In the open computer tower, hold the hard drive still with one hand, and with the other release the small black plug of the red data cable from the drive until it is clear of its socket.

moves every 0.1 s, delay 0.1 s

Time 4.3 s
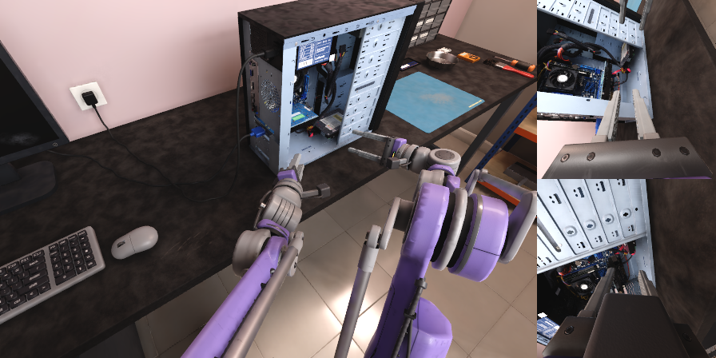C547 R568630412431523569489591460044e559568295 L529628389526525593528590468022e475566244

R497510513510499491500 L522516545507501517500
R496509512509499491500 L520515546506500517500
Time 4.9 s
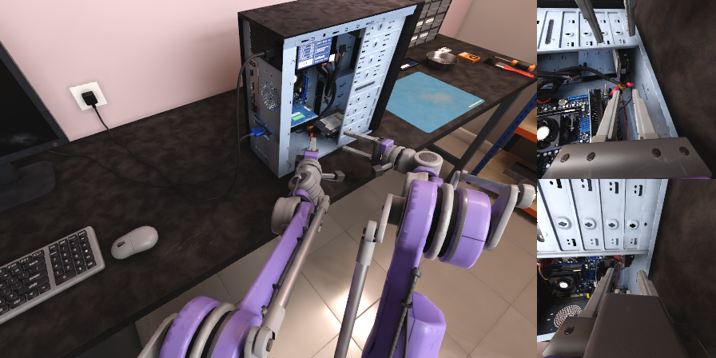C547 R566636420435521573510598480044e559572300 L542637419520522595497598479022e489589268

R496503507503500497500 L504505521
R496502505 L501502512
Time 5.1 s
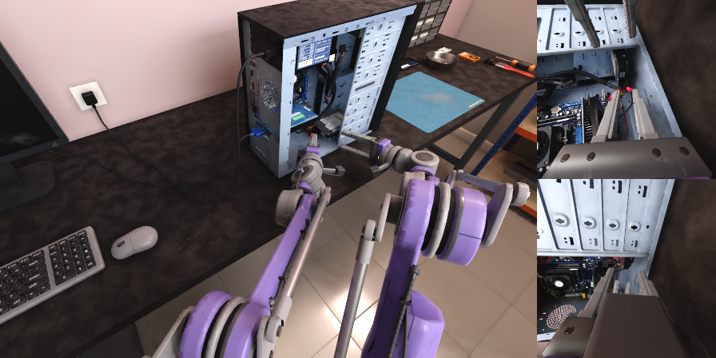C547 R565636422435521573513598484044e559573301 L543639425520522596496598479022e491596272

L500500505
R499501501 L500500502
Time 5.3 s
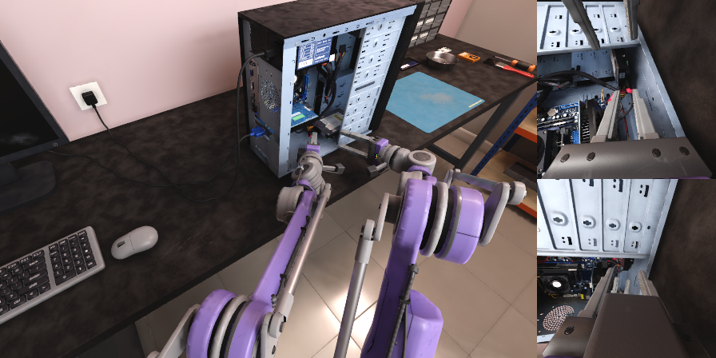C547 R564637423435521573514598485044e559573302 L543639427520522596496598479022e492600274

hold
L500500500
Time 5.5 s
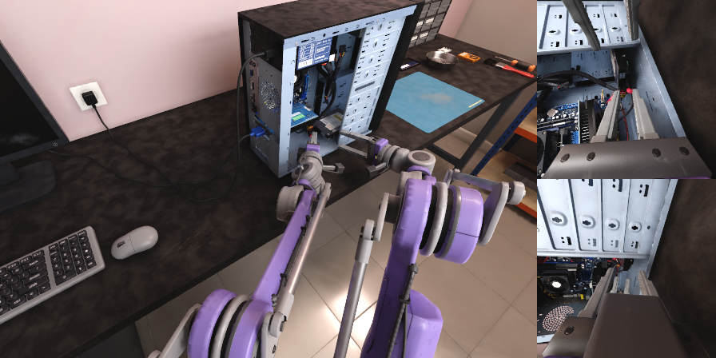C547 R564637423435521573513598484044e559573302 L543639428520522596496598479022e493601275

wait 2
R497501504 L501501503
R493502508 L501502506
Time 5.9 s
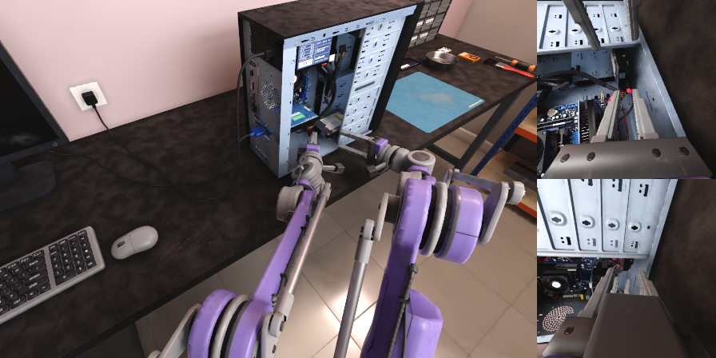C547 R564637423435521573513598484044e559573303 L543639428520522596496598479022e493601275

R490504512500501499500 L502503509
R488505513 L502504511
